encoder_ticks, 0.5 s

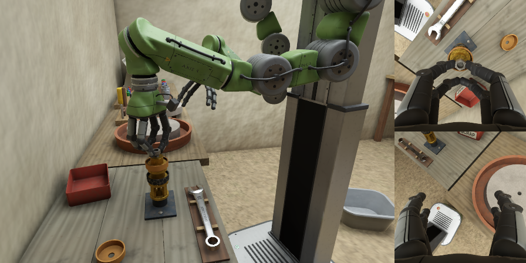R joints 32 -30 14 148 154 149 169, 328 -192 185, 46 35 -82, 50 -86 -9, 126, tips 18 -74 147, 18 74 147, -18 74 147, -18 -74 147. L joints -10 10 58 44 121 147 -15, 569 110 165, 0 0 -100, 83 56 0, 13, tips 18 15 146, 18 -15 146, -18 -6 143, -18 5 142. Torso joints 745. Base. Camera 670 680 425, -35 -87 -36, -93 37 -1
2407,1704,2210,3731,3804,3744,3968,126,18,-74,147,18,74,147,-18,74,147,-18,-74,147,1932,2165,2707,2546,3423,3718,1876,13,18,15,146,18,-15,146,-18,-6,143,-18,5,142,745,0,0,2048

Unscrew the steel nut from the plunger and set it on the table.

2408,1704,2204,3732,3812,3734,3972,126,18,-74,147,18,74,147,-18,74,147,-18,-74,147,1956,2208,2597,2642,3371,3782,2526,0,18,0,139,18,7,136,-18,7,136,-18,-7,136,747,0,0,2048
